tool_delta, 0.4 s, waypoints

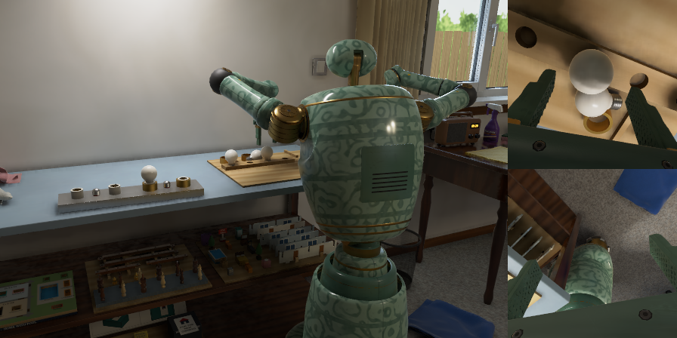R 597 351 1904, -1 100 0, 100 1 -6, 110. L 59 412 1827, 0 100 0, -82 0 -57, 72. Base. Camera 522, 0 28 96, 100 -1 0

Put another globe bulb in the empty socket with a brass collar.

R500500500500500500501 L500499548521500500500 B500500500
